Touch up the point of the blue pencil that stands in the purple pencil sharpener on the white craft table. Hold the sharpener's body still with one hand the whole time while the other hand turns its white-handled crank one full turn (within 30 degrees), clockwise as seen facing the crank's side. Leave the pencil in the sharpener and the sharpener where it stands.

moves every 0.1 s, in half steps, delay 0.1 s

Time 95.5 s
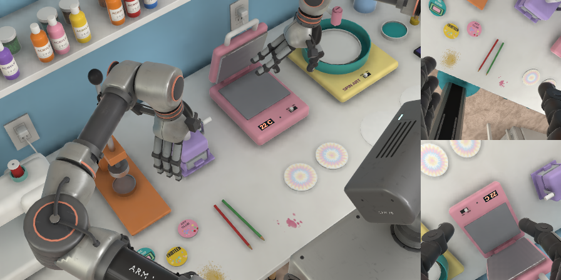C553 R530775508477597489404475485068t500450645i523598633m500536647r477598633e622722488 L466762440509599511538486592121t500569646i523431647m500431647r477431647e424708359

R447540497491530516500t500509500m500495500 L484558555509464492500e504528517
R447540497491530516500t500509500m500497500 L484558555507464493500
R447540497491530516500t500509500 L486558553507464493500
R447540497490530517500t500511500 L486558553507466493500
R447540497490530517500t500504499i500504496m500492498r500504496 L484560552508464494500
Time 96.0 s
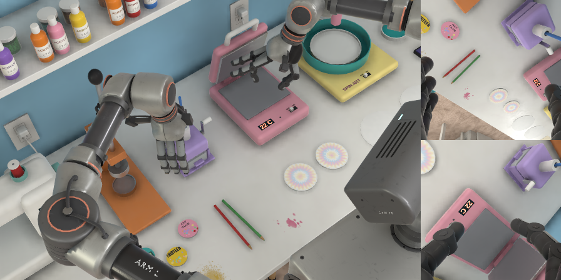C553 R515786507461591489409463516050t500463645i523598633m500530647r477598633e617731488 L461778455512597520504479598125t500572645i523429647m500429647r477429647e427716366

R447542497491530516500t500513497i500502498m500477493r500502498 L487560552510464493500
R453538498493528514500t500504500i500505496m500501501r500505496 L488554547507468493500
R458532495492522513500i500504496m500508502r500504496e484484501 L491546540505472494500
R462528494493520512500t500499501e473440506 L490542536507474495500
R460528498493524512500i500504496r500504496e462426504 L490546538507472495500
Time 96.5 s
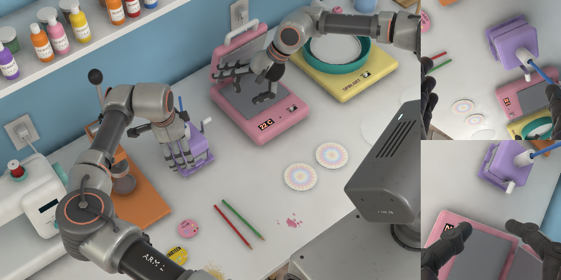C553 R502795506448585493420455540041t500469645i523598633m500527646r477598633e611730488 L458792468510595528475475593126t500573645i523429647m500429647r477429647e431725372

R456536499492528513500i500504496m500502500r500504496e454440500 L489554544507468493500
R453542503491530516500i500504496r500506494 L489562548507466493500
R452544504491530516500r500504496 L491564550507466493500
R455538502493528514500 L493556546508468494500
R463532499493524512500 L493550536507472495500
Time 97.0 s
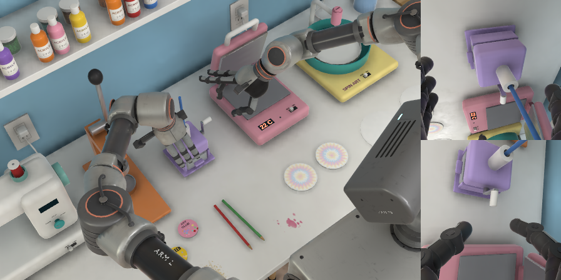C553 R489806506437578501440451563043t500469645i523598634m500529646r477598633e598723487 L455808481507593536446473580126t500573645i523429647m500429647r477429647e438736379

R472524498496518508500i500504496 L495536525505478497500
R482516498499512506500r500507494 L497522517503486498500
R491508501501506504500 L497512509
Rr500504496
R500500500i500504497r500501499
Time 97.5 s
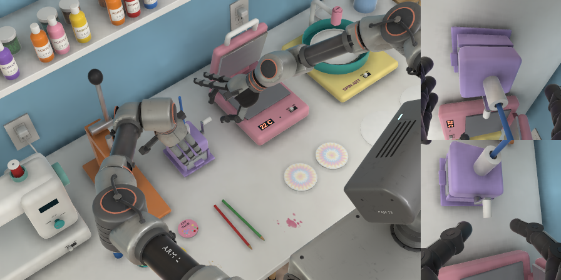C553 R484810506434575505449450570043t500469645i523597634m500529646r477603629e593724486 L454814485505592539437473572126t500573645i523429647m500429647r477429647e441740382

R501500497500500500500
Rt500501500i500505495
Rt500506500m500494500 L499506503500498500500
R498502501t500512500m500489500 L501514504
R497502499t500512500m500488500e493496500 L500528507
